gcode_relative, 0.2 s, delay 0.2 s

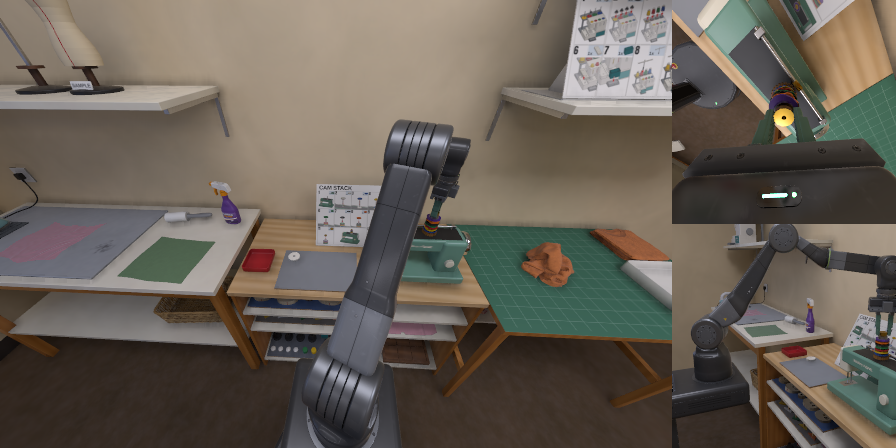R 613 -314 310, 0 0 -100, 85 -53 0, 27. Base. Camera -82 4 776, 79 5 -62, 7 -100 0

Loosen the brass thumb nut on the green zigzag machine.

G91 G1 X-0.7 Y0.0 Z0.1 A-0.2 B0.0 C23.1 S0.0
